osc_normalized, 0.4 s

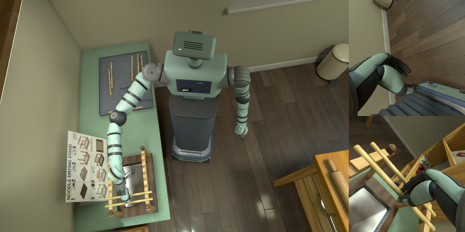R 664 -304 1041, 1 -4 -100, 95 30 0, 7, tips 12 28 105, 18 47 105, 3 47 106. L 39 354 555, 5 -40 -92, 79 -55 28, 30, tips 13 -18 104, 17 -61 105, 3 -60 105. Base. Camera 723 39 2300, -40 -11 -91, -12 99 -6

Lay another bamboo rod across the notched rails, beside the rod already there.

[0.002, -0.001, 0.002, 0.000, 0.000, 0.000, 0.81, -0.007, -0.100, 0.031, 0.003, 0.058, 0.018, -0.004, 0.041, 0.013, 0.000, 0.000, 0.000, 0.000, 0.000, 0.000, 0.26, 0.000, 0.000, 0.000, 0.000, 0.000, 0.000, 0.000, 0.000, 0.000, 0.000, 0.000, 0.000]
